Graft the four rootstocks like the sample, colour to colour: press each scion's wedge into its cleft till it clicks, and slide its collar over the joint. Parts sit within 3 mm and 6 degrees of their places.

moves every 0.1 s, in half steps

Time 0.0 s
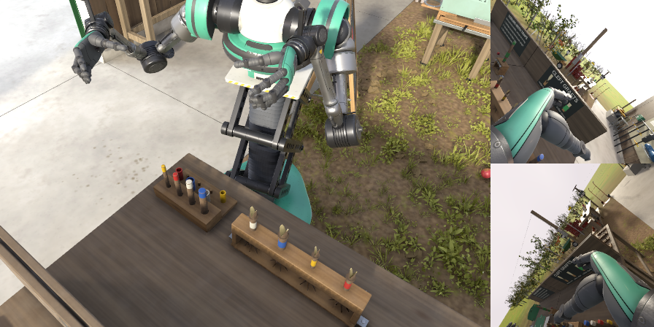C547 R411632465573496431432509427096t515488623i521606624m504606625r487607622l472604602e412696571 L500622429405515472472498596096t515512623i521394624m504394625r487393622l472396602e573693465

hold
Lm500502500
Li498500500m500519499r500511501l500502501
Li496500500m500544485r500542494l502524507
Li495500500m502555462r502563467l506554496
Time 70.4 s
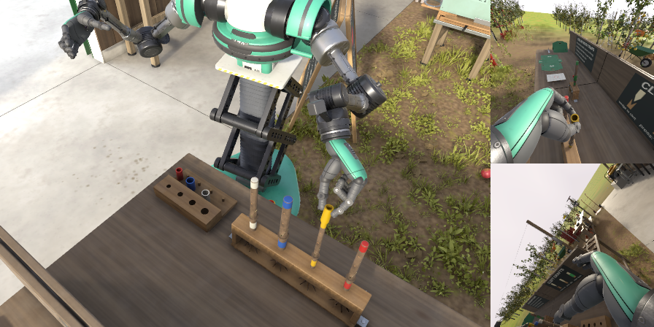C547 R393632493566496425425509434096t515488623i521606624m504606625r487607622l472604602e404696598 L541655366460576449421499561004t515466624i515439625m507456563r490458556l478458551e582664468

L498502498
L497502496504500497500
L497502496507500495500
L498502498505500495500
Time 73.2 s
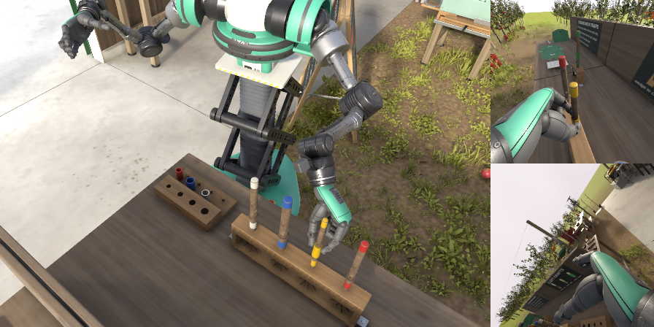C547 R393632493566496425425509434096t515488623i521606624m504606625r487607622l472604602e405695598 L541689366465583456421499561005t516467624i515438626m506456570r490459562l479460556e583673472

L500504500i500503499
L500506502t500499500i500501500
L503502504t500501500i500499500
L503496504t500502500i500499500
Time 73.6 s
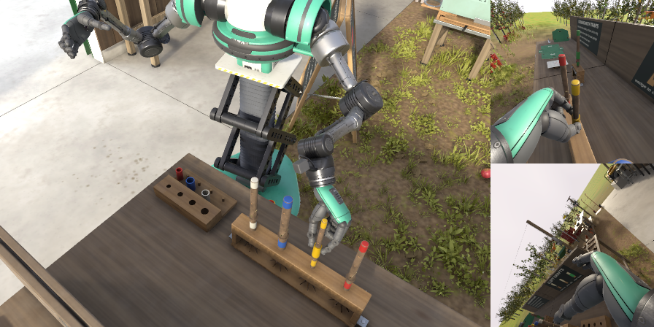C547 R393632494566496425425509434096t515488623i521606624m504606625r487607622l472604602e405695598 L541690366465583456421499561006t516467625i515437626m506456570r490459562l479460556e583673472

L508490509t500502500i500498500
L513486516t500503500i500497500
L521484525t500506500i500494500m500500501r500500501l500500501e535488512
L526478534t499508500i499493500m500500502r500500502
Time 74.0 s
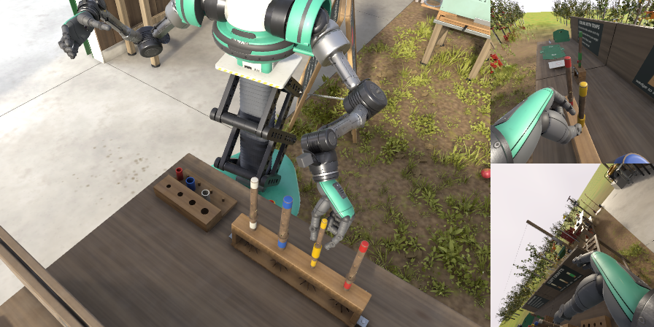C547 R393632493566496425425509434096t515488623i521606624m504606625r487607622l472604602e405695598 L544687369465583456421499561011t516471625i515434626m506456570r490459562l478460557e587672474

L532460541498502502500m500501503l500500502
L534442541494502503500i500497500m500500502r500500502
L523422526493500505500m500500502r500500502
L507412507493500507500l500501501
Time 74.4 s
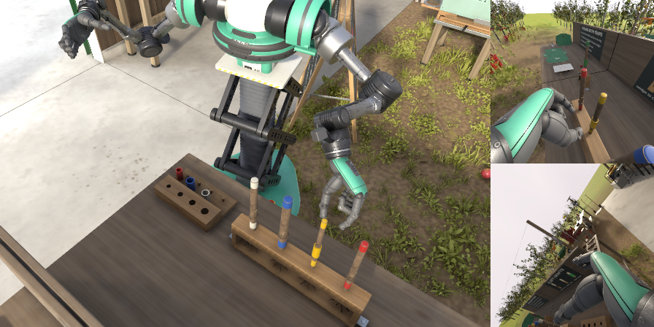C547 R393632494566496425425509434096t515488623i521606624m504606625r487607622l472604602e404696598 L550676377463580453421500561020t515477624i515429626m506456573r490460565l478460559e597667478

L489426482493500505500
L475452464493500505500l501501501
L473480464
L481496475
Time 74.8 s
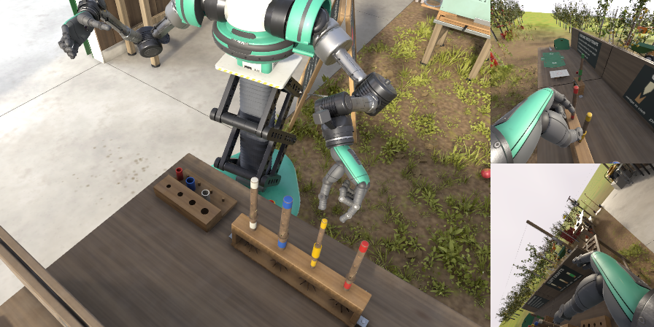C547 R393632493566496425425509434096t515488623i521606624m504606625r487607622l472604602e404696598 L546665372460577450421499562020t515477624i515428626m506456574r490460566l479461560e590666473

L489502486498500500500
L495502493
hold
hold
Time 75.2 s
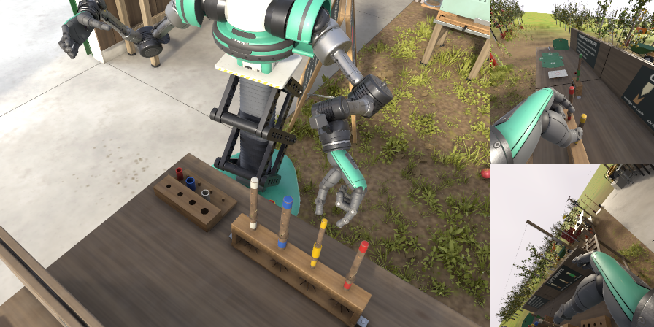C547 R393632493566496425425509434096t515488623i521606624m504606625r487607622l472604602e404696598 L544665369460577450421500562020t515477624i515428626m506456574r490460566l479461560e588667472

hold
L492508489t500495500i500506500
L484516478498500500500
L482524479t500495500i500506500
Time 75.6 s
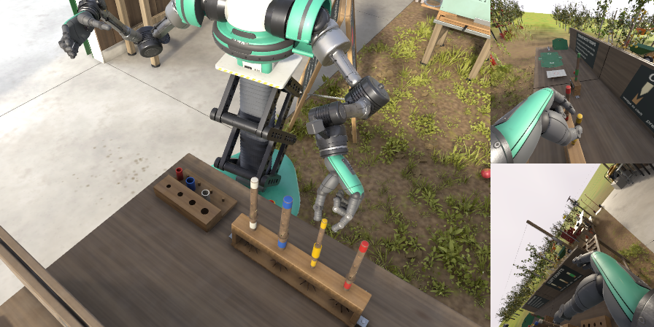C547 R393632494566496425425509434096t515488623i521606624m504606625r487607622l472604602e404696598 L542667366460576449421500562014t515473625i515433626m506456574r490460566l479461560e585668471

L487528486t500495500i500506500
L495524495t500496500i500506500e500502500
L500516498t500496500i501507500
L502508500t500495500i501507500
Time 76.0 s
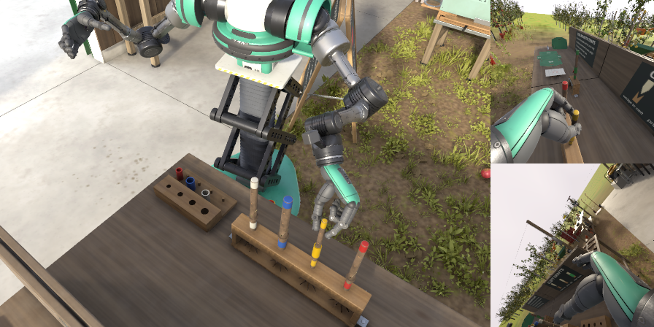C547 R393632493566496425425509434096t515488623i521606624m504606625r487607622l472604602e404696598 L541671365460576449421500562006t515469625i516439626m506456574r490460566l479461560e585668471

L500506502t500495500i501507500
Lt499500500i500507500
L500500500t499498499i500504499
Lt500493498i501507497m500500499r500500499l500500499
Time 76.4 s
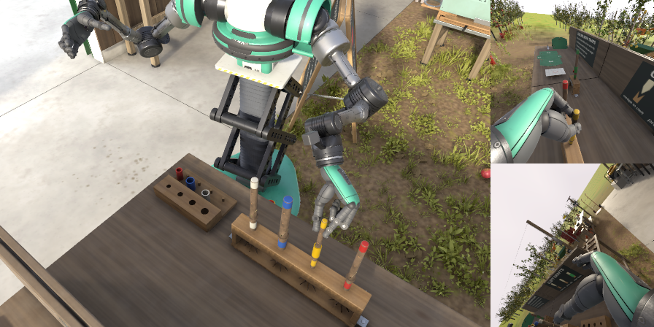C547 R393632493566496425425509434096t515488623i521606624m504606625r487607622l472604602e404696598 L541672365460576449421500561002t515468625i516446626m506456574r490460566l479461560e585669471

Lt501487496i502510495m500500497r500500497l500500497
Lt501485495i502510495l501500497
Lt501484495i502511495m500500497r500500497
Lt501486496i502514495m500500497r500500497l501499497
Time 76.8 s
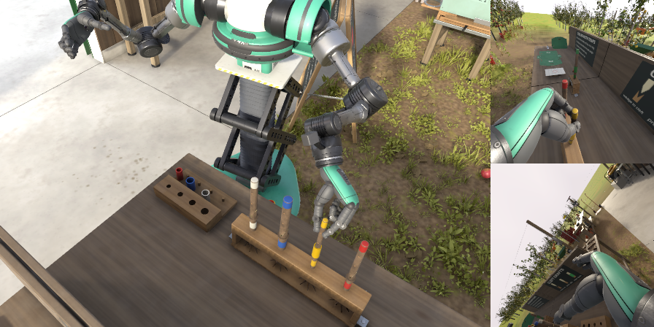C547 R393632493566496425425509434096t515488623i521606624m504606625r487607622l472604602e404696598 L541672365460576449421500562000t515465624i516444626m506456570r490460562l479461557e585669471

Lt501487497m500500497
L502498500t501488497m500500497r500500497l500500498
L502498500m500500497r500500497l500500498
hold
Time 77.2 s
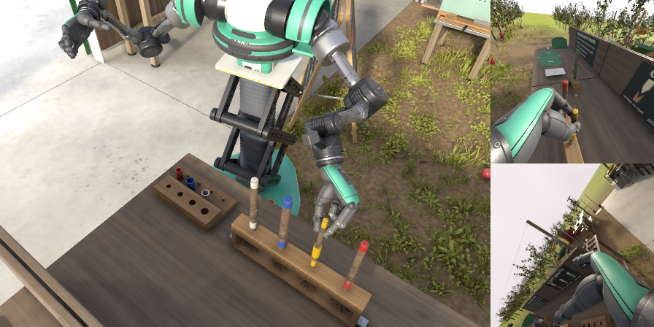C547 R393632493566496425425509434096t515488623i521606624m504606625r487607622l472604602e404696598 L541672365460576449421500562000t515466625i516445626m507456566r490460559l479460553e585669471

Lt501487496m500500497r500499498l500499498
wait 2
L502496500m500499498r499499499l500499499
hold
L500494500
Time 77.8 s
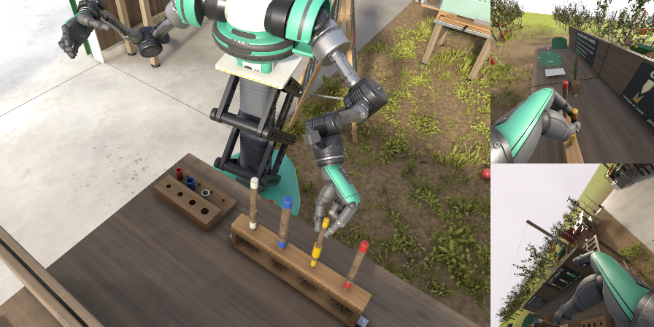C547 R393632493566496425425509434096t515488623i521606624m504606625r487607622l472604602e404696598 L541672365460576449421500562000t515466625i516445626m507455563r490458557l478459551e585669471

L496494503r500499499
Lt501490498i502510497
L500496500t501493499i501507498m500500501r500499500
L502494500t501493498m500501502r500500501l500500501
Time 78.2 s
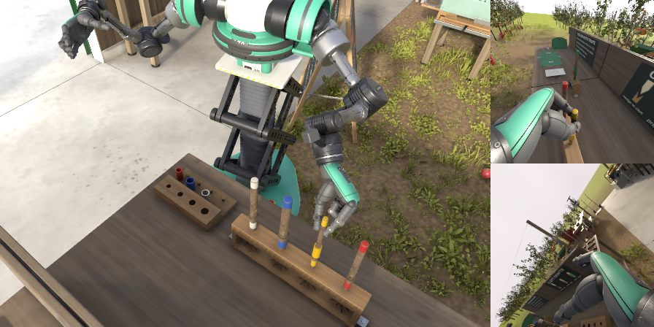C547 R393632493566496425425509434096t515488623i521606624m504606625r487607622l472604602e404696598 L541671365460576449421500562001t515466625i516445626m507455563r490458556l478459551e585668471

L502492500i501508497m500501503r500500502l500501502
L500488502
L500484500
hold
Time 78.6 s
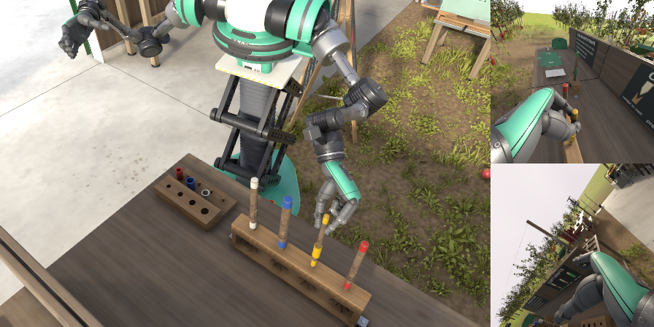C547 R393632493566496425425509434096t515488623i521606624m504606625r487607622l472604602e404696598 L541669365460576449421500562001t515466625i516445626m507456565r490458558l478460553e584668470

hold
hold
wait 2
Li501508498m500500501r500501501l501500501
hold
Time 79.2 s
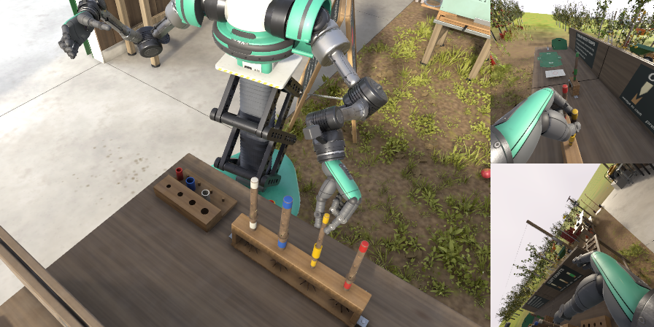C547 R393632493566496425425509434096t515488623i521606624m504606625r487607622l472604602e404696598 L541668365460576449421500562001t515466625i516445626m507456566r490458559l478460553e584668470

L498502498
L498508498
L498516500
L500516500
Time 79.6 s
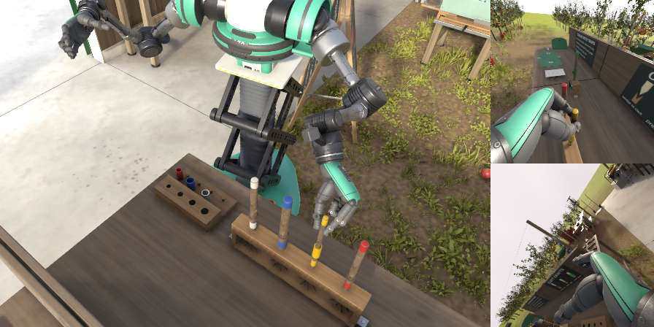C547 R393632493566496425425509434096t515488623i521606624m504606625r487607622l472604602e404696598 L541670364460576449421500562001t515466625i516445626m507456567r490459559l479460554e584668471

L502512500
hold
hold
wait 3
L498500500
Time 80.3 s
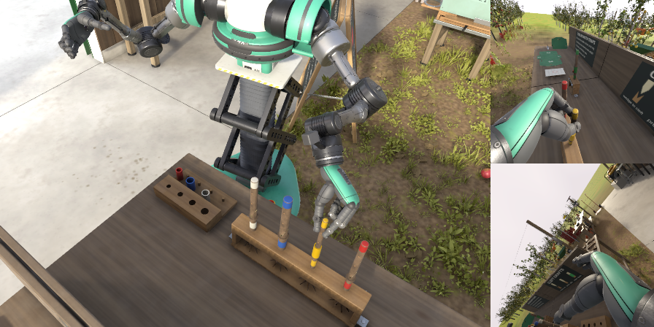C547 R393632493566496425425509434096t515488623i521606624m504606625r487607622l472604602e404696598 L541672364460576449421500562001t515466625i516445626m507456567r490459559l479460554e584669471

L498502500
hold
hold
Lt501495499i501506498
Lt500498500i500502500
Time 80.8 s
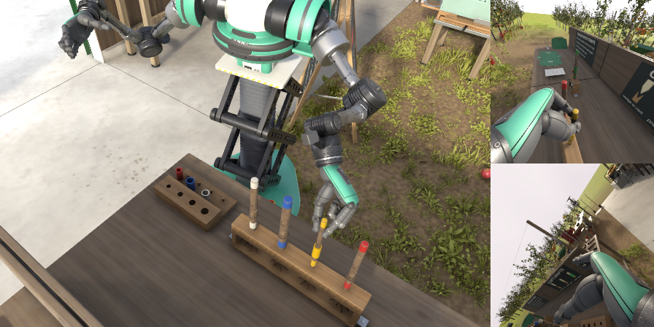C547 R393632494566496425425509434096t515488623i521606624m504606625r487607622l472604602e404696598 L541672364460576449421500562001t515466625i516445626m507456567r490459559l479460554e584669471

Lt500501500i500499500
Lt500501500i500499500
Lt500502500i500498500
Lt500506500i499491500m500500503r500500502l500500502
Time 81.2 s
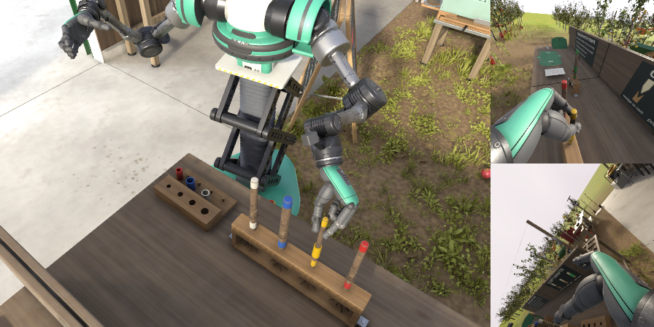C547 R393632493566496425425509434096t515488623i521606624m504606625r487607622l472604602e404696598 L541672364460576449421500562004t515468625i516443626m507456567r490459559l479460554e584669471

Lt500511499i499487499m500500502
Lt500508499m500500502
Lt500503500m500500502r500500502l500500502
hold
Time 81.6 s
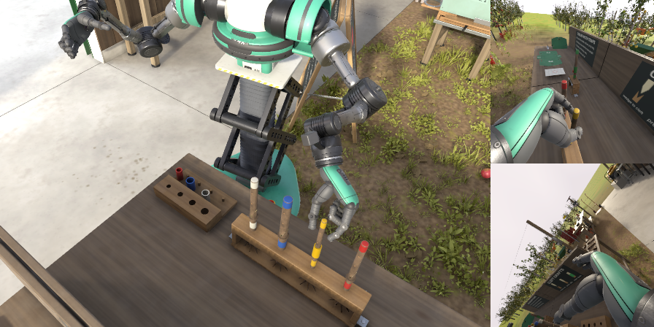C547 R393632493566496425425509434096t515488623i521606624m504606625r487607622l472604602e404696598 L541672364460576449421500562018t515476624i515431625m507456570r490459562l478460557e584669471

L500496502t500499500m500500502r500500502l500500502
L503488504m500500502r500500502
L503478508m500500502r500500502l500500501
L503464506500500498500m499500502
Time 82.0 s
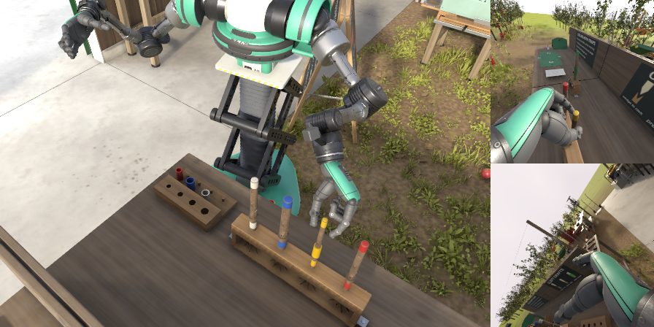C547 R393632493566496425425509434096t515488623i521606624m504606625r487607622l472604602e404696598 L541669365460576449421500562017t515475624i515431625m507456572r490459565l478460558e584668471

L499452504497500496500m499500502r500501501
L493448505492500489500m500500502r500501501l501501501
L486452511487500484500
L480468516487500482500
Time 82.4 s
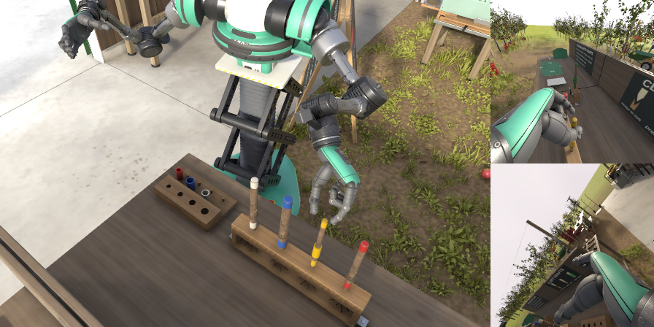C547 R393632493566496425425509434096t515488623i521606624m504606625r487607622l472604602e404696598 L540659367467576444422511561017t515475624i515431625m506456574r490460566l479461559e583666469

L477486518487500486500
L484500515492500491500e507500503
L493504507
hold
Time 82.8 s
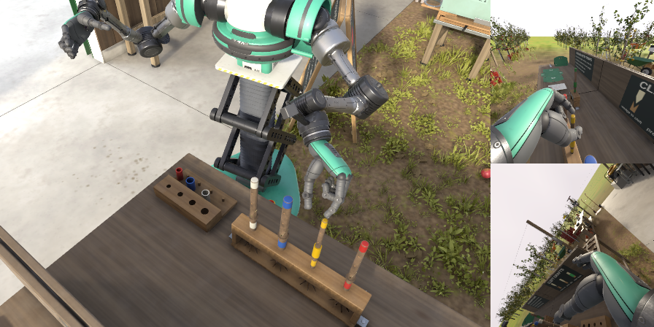C547 R393632493566496425425509434096t515488623i521606624m504606625r487607622l472604602e404696598 L537659369471575440422518560017t515475624i515431625m507456574r490460566l479461559e584666470

L498500500500500500500
L500500500
hold
hold
L498506500
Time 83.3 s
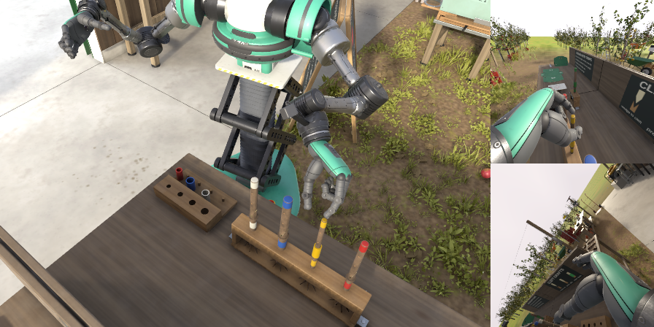C547 R393632493566496425425509434096t515488623i521606624m504606625r487607622l472604602e404696598 L537659369471575440422518560017t515475624i515431625m507456574r490460566l479461559e584666470

L496514503
L496516501
L500514500
L500514500
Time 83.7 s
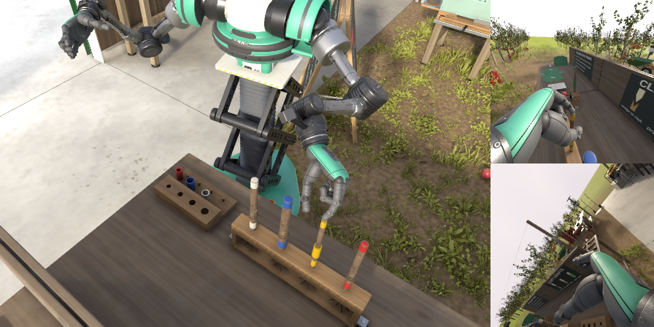C547 R393632494566496425425509434096t515488623i521606624m504606625r487607622l472604602e404696598 L536661369471575440422519560017t515475624i516430625m507456574r490460566l479461559e584667470

L502518498
L501522496i499501500
L499524496
L497526496
